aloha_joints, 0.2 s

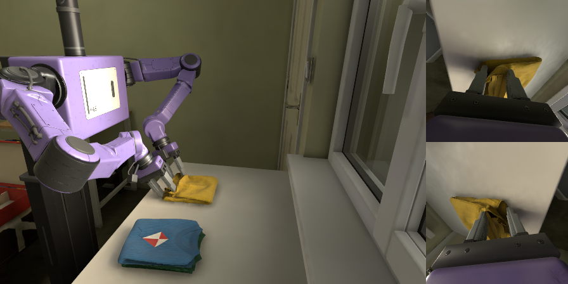R joints 67 35 71 131 -130 -91 41, 347 -27 793, 47 20 -86, -88 -4 -48, 43. L joints 102 28 38 138 -136 -73 65, 347 95 793, 48 -15 -86, 87 4 48, 42. Torso joints 743. Base. Camera 661 -794 1258, -18 93 -33, 98 19 1
[1.778, 0.496, 0.657, 2.406, -2.370, -1.266, 1.137, 0.45, 1.161, 0.616, 1.238, 2.289, -2.276, -1.585, 0.712, 0.45, 0.743, 0.000, 0.000, 0.000]

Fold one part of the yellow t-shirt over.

[1.779, 0.496, 0.658, 2.407, -2.370, -1.266, 1.137, 0.45, 1.159, 0.617, 1.240, 2.290, -2.276, -1.587, 0.711, 0.45, 0.743, 0.000, 0.000, 0.000]
